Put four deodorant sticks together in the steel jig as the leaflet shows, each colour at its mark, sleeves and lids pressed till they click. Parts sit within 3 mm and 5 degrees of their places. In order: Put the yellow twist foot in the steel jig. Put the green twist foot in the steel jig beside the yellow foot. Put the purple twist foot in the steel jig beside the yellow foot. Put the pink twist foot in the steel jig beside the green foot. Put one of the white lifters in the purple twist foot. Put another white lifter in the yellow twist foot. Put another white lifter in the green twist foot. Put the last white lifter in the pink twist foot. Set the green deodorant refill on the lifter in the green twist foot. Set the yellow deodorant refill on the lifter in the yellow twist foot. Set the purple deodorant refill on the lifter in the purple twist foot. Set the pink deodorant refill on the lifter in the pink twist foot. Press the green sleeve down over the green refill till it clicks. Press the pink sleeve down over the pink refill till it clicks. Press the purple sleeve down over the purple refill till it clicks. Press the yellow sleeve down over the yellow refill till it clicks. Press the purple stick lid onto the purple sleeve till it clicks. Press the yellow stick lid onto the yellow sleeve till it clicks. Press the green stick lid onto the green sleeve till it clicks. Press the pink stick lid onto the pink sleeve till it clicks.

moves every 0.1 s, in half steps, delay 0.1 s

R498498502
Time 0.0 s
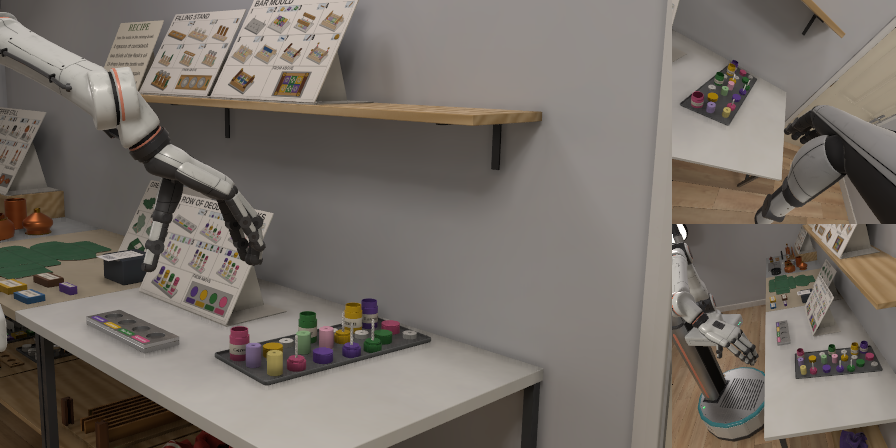C511 R445574577501600500590499544136t521485675i530648677m506649678r482650673l460647646e333487613

B502497501
B506490503
B512481506
B518472509
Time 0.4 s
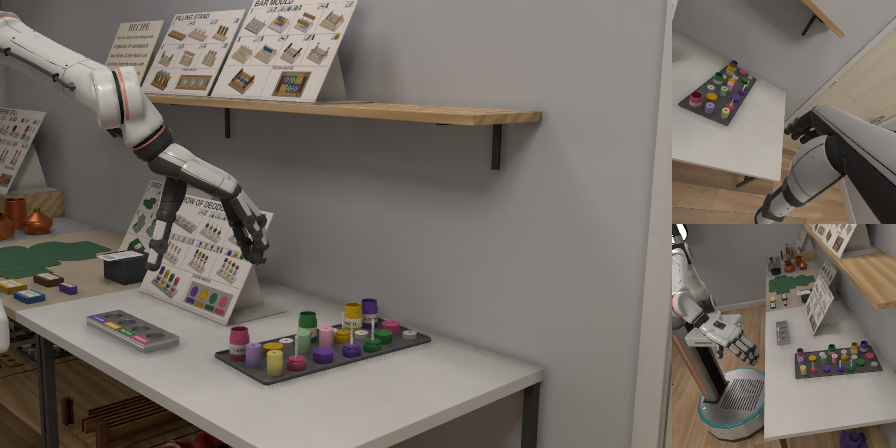C511 R449573576501600500589499545136t521484675i530648677m506649678r482650673l460647646e338487611

B523464512
B527457514
B530452516
B533448517
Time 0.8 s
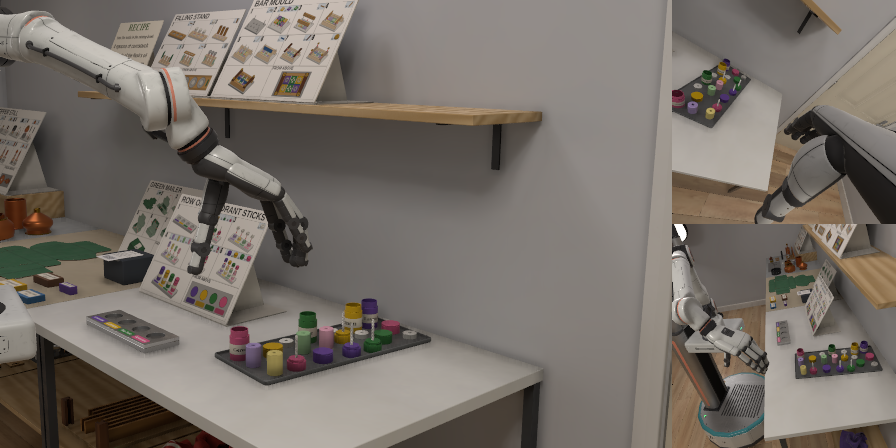C511 R467574573501600500588499548136t521484675i530648677m506649678r482650673l460647646e351487605

B535445518
B535445518
B535446517
B533449517
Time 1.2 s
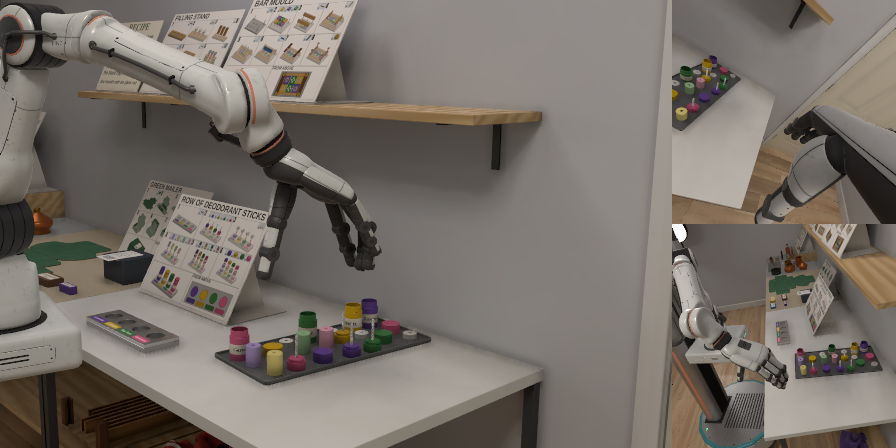C511 R494574568501600500585499553136t521484675i530648677m506649678r482650673l460647646e376487594

B530453516
B526459513
B522466511
R496498500 B516475508
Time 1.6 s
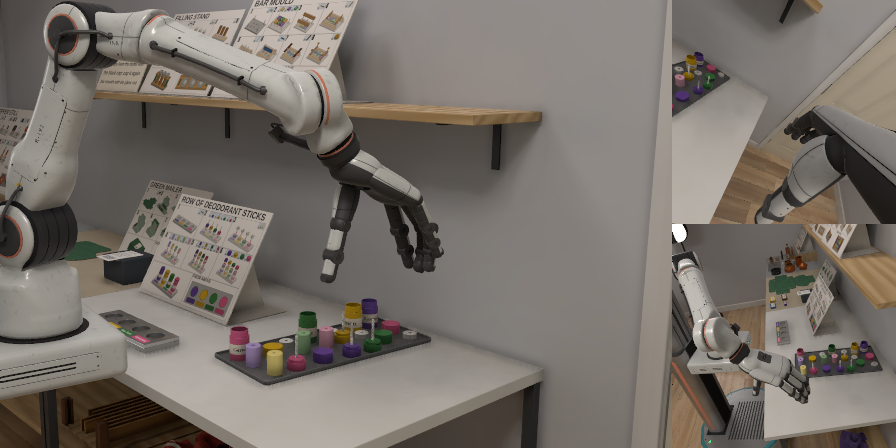C511 R517574565500600500583500557136t521484675i530648677m506649678r482650673l460647646e399487585

B510484505
B504492503
hold
hold
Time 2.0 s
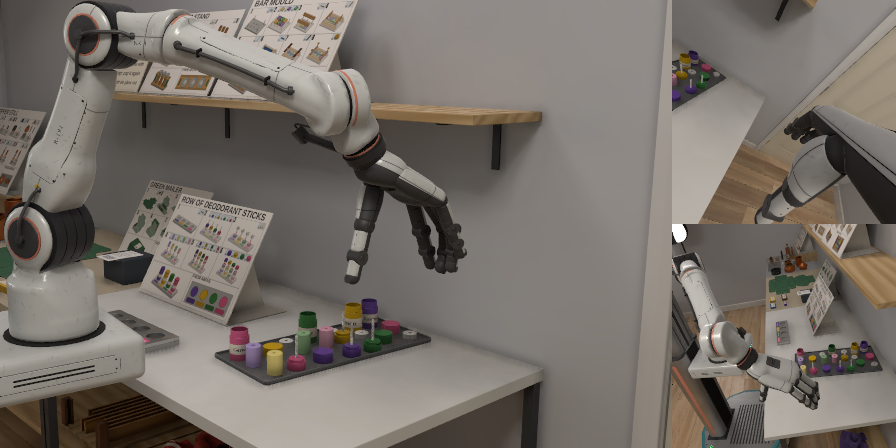C511 R524574564500600500582500558136t521484675i530648677m506649678r482650673l460647646e407487582

hold
hold
hold
hold
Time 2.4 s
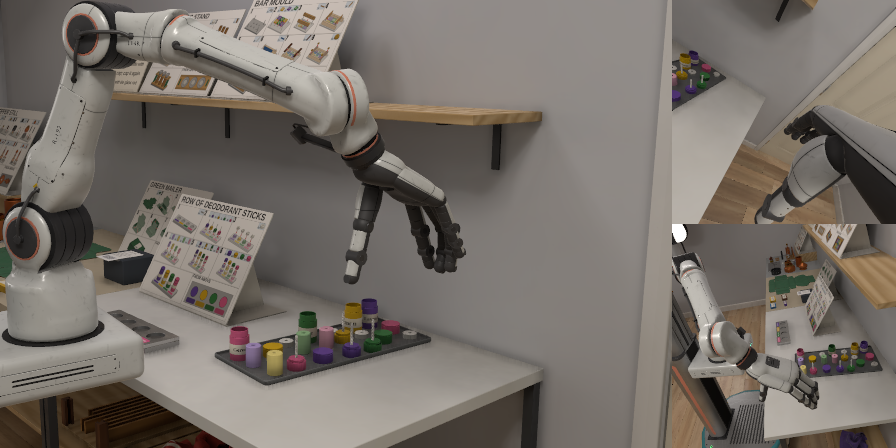C511 R524574564501600500582499558136t521484675i530648677m506649678r482650673l460647646e407487582

hold
Ri499500500m500493500r500499500
Ri496500500m500459494r500474501l501492504
Ri493500500m501424465r501432485l504456509
Ri493500499m503427439r503412443l509416484
Rm504457437r503439428l509419444
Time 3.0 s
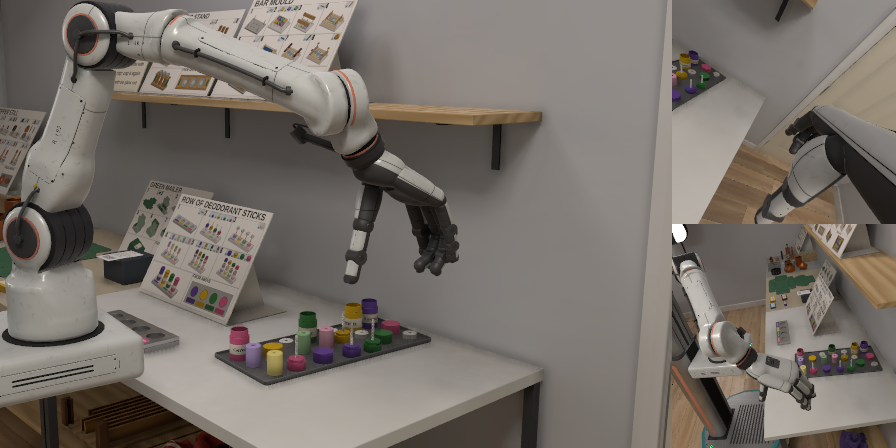C511 R524574564501600500582499558112t521484675i525649677m505588658r483600667l462619655e407487582

Rm503487462r502476444l507456432
Rm500497486r501497478l502491459
Rm500499496r501499496l500502485
R498500504t500502500i500499500r500501494l500501495
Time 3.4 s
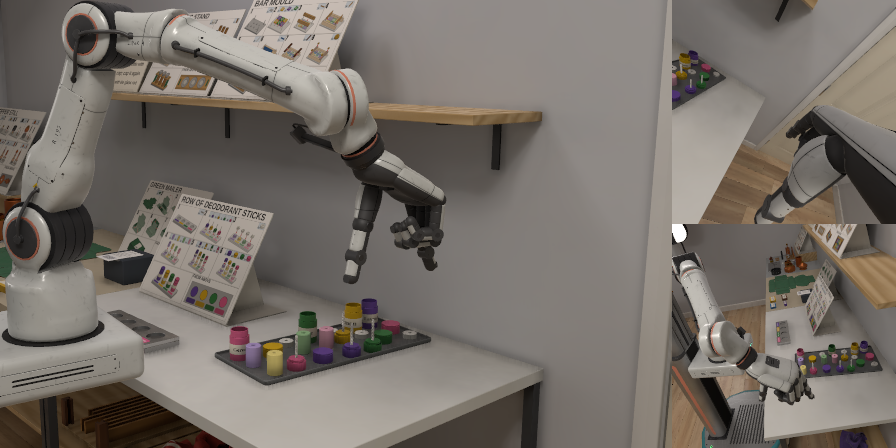C511 R524574564501600500582499558097t521484675i522643678m509562607r486556600l470554589e407487582

R497500524500508500500t500507501i500494500r500501494
R497500552500516500500t500512501i500491500
R495500582502522500500t500516501i500492499
R494504603502526500500t500514500i500491499
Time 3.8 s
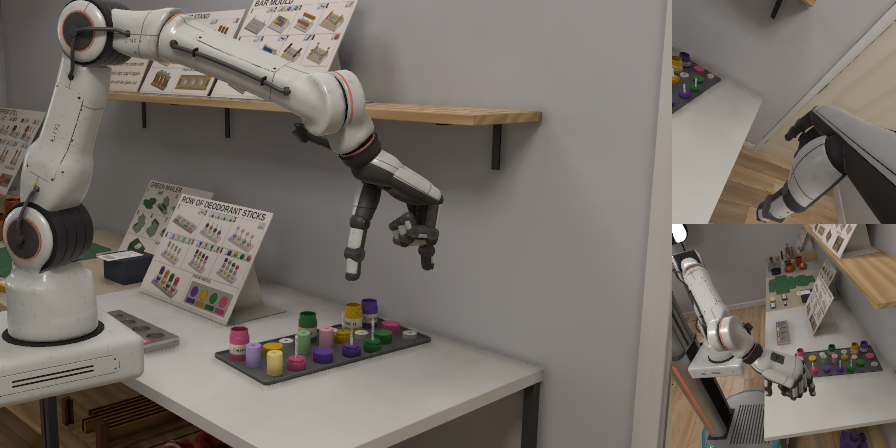C511 R524574572500600501586499551083t522494676i522634679m509562605r486557594l470555585e405486585

R494508610500526500500t500513500i500489500
R496508610500524500500t500512500i500488500
R498508610502520498500t500513500i500488500
R498510610502516498500t500511500i500489500
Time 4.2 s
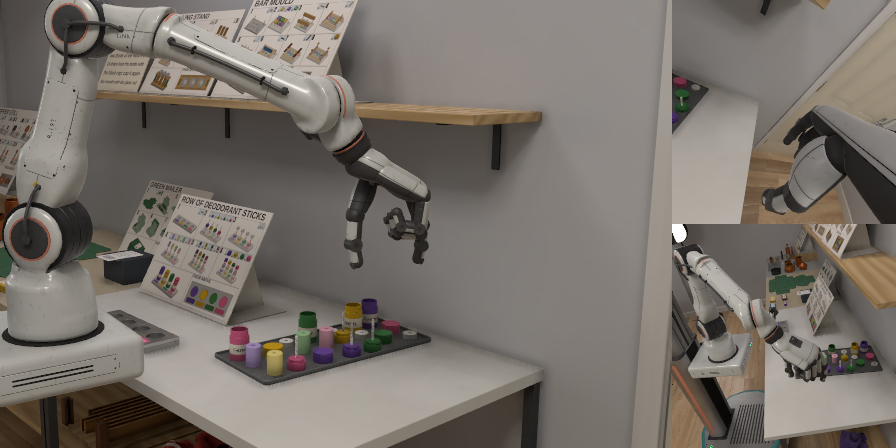C511 R523576596499600502594500533059t522511677i522621678m509562605r486557594l470555585e397483593

R498512610502514498500t500510500i500488500
R500514610502512498500t500510500i500488500
R502514608504510498500t500509500i500489500
R502518610504508498500t500509500i500495500
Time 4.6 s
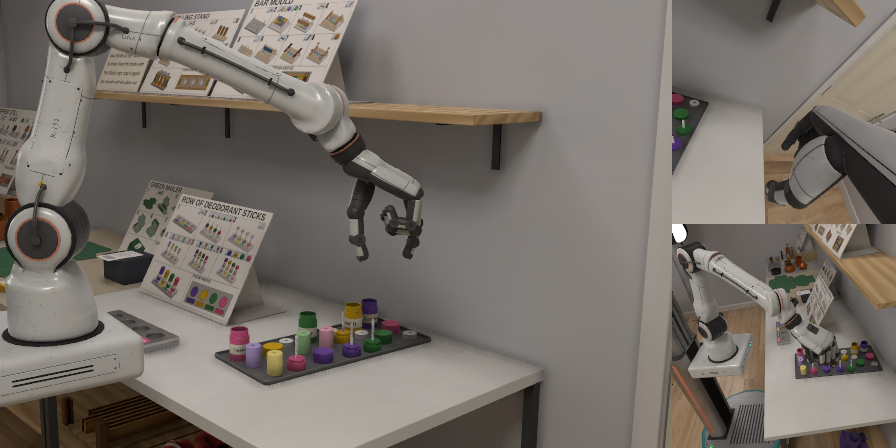C511 R524579620500600503597499523039t522524677i522606678m509562605r486557594l470555585e395482597

R502520608502506500500t500501500i500497500
R500520608502506500500t501511498i501486497m500500497r500500497l501501498
R500522606504508498500t499502500i499498500m500501500r500500499l501500500
R500524606504510498500t500508499i500493499m500500499r500500499l500500499
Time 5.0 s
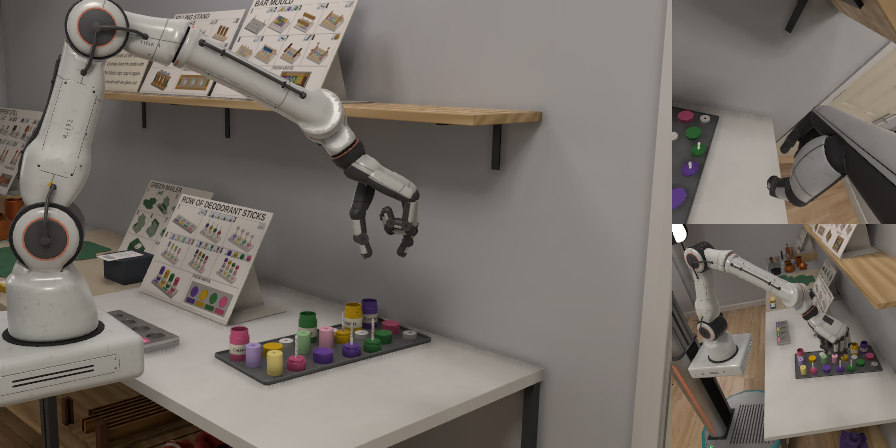C511 R524584644500600504598499518025t522533676i523596677m509562604r486557593l470556584e399484603

R498528604504514498500t499498501i499507501m500500502r500500501l500500501
R496532604504516498500r500500501l500500501
R492536603502518498500
R490538601502522498500
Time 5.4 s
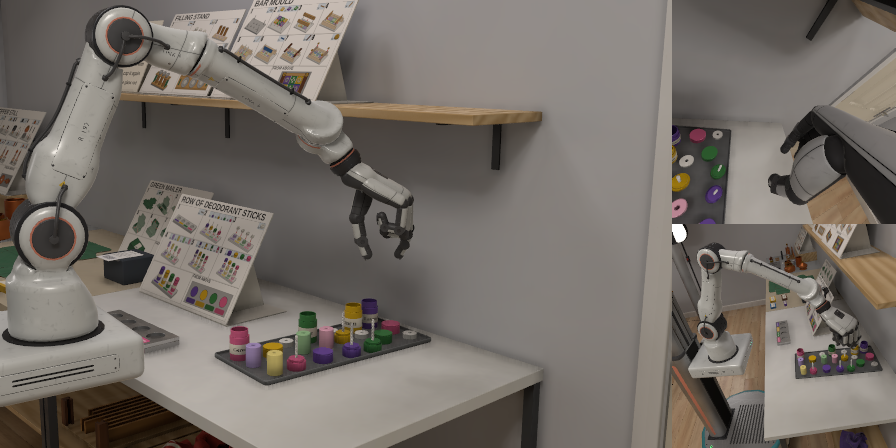C511 R524592671501600506600498505027t521533677i522601678m509562605r486557594l470555584e408488614

R483544595504526498500t500499500
R477552593504528498500
R469560584502530498500
R460566572502534498500
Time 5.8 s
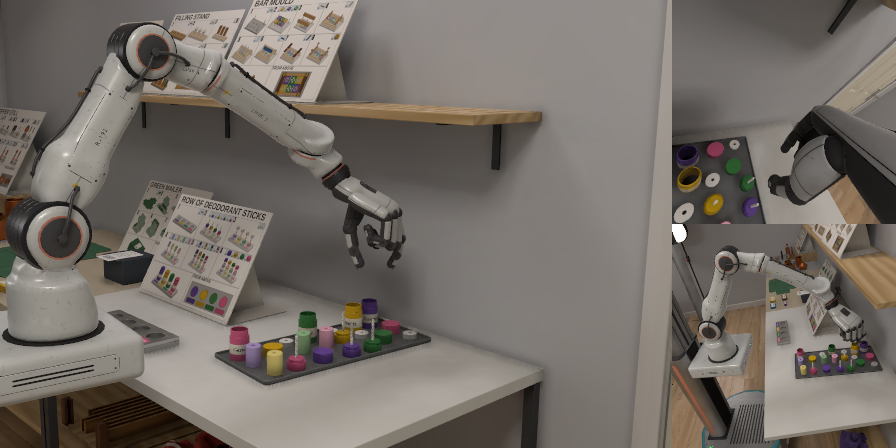C511 R521602689503600507599498487028t521532676i522601678m509562605r486557594l470555585e412493624

R451574559504536496500
R444576545504536496500
R448570531502532498500
R455562519502526500500
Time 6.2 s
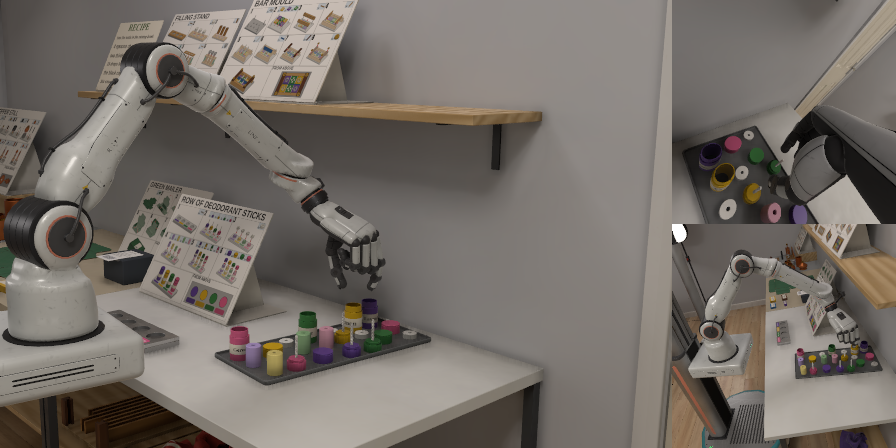C511 R510618702507599508592497460028t521532676i522601678m509562605r486557594l470555585e415501638

R468544508502518500500
R480528503500510500500
R492512500
hold
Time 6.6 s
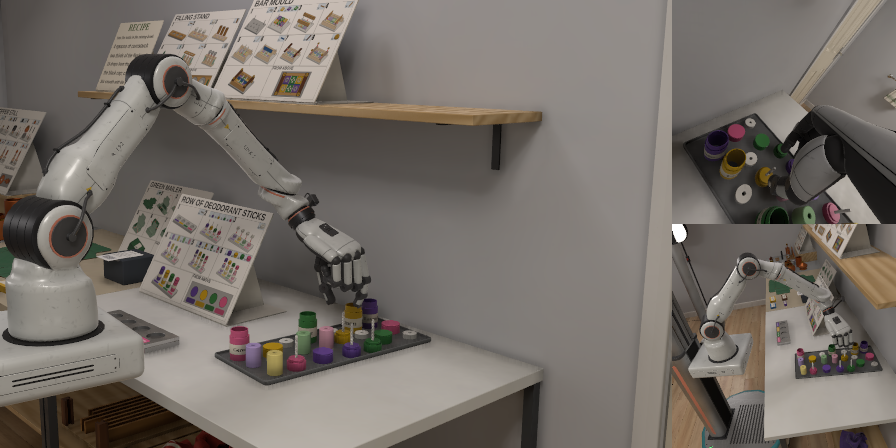C511 R504627704509599507586496450028t521532676i522601678m509562605r486557594l470555585e415506645

hold
hold
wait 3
R498496496
hold
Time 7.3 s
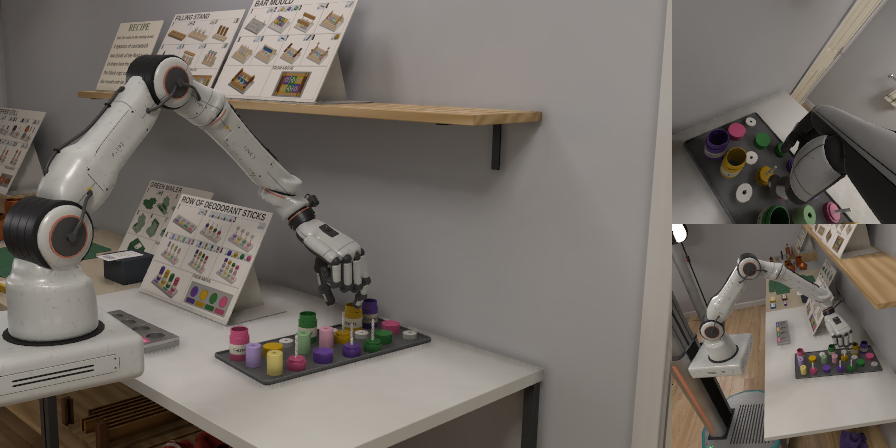C511 R504627704508599507587497450028t521532676i522601678m509562605r486557594l470555585e415506646

hold
hold
R500516498502500500500
R500536498
